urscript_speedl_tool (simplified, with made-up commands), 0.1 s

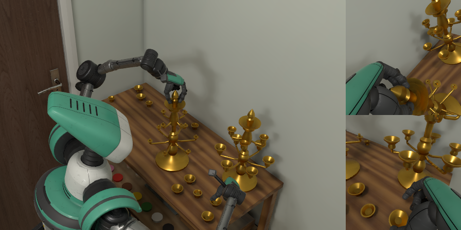R 219 1258 1155, -40 86 31, 58 -3 82, 38, tips 15 11 125, 15 83 125, 6 44 74, -10 40 66, -21 39 60. L 43 1002 1411, 0 100 -1, -92 0 -40, 25, tips 16 -26 124, 24 -66 125, 6 -66 125, -10 -40 65, -22 -39 58. Base. Camera 1336, 2 61 79, 100 -4 0

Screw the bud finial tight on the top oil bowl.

right: speedl(in_tool([0.000, 0.000, 0.000, 0.00, 0.00, 0.00]), a=5)
right: rq_move(156)
right: set_thumb([0.000, 0.000, 0.000])
right: set_index([0.000, 0.000, 0.000])
right: set_middle([0.000, 0.000, 0.000])
right: set_ring([0.000, 0.000, 0.000])
right: set_little([0.000, 0.000, 0.000])
left: speedl(in_tool([-0.001, -0.005, 0.007, 0.03, -0.03, -0.33]), a=5)
left: rq_move(226)
left: set_thumb([0.008, -0.122, -0.025])
left: set_index([-0.009, 0.061, -0.009])
left: set_middle([-0.010, 0.059, -0.014])
left: set_ring([0.003, 0.003, -0.024])
left: set_little([0.009, 0.000, -0.010])
set_base([0.000, 0.000, 0.00])
